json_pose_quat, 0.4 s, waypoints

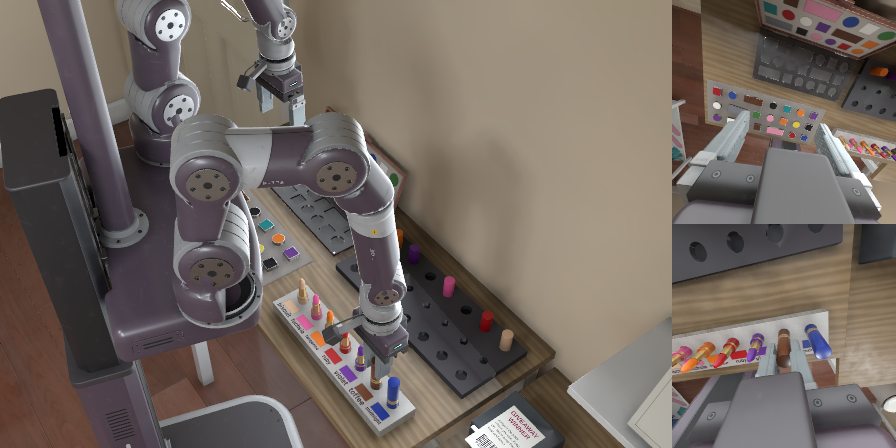R 305 -245 87, -1 0 -100, 27 -96 0, 20. L 295 274 254, 0 0 -100, 35 -94 0, 94. Base. Camera -28 -1000 1260, 23 67 -71, 94 -33 -1
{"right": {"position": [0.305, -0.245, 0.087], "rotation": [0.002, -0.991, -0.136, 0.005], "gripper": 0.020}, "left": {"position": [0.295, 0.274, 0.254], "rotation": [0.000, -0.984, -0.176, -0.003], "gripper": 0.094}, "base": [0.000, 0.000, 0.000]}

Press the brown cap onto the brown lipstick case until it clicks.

{"right": {"position": [0.305, -0.244, 0.083], "rotation": [0.001, -0.991, -0.136, 0.005], "gripper": 0.000}, "left": {"position": [0.294, 0.275, 0.254]}}
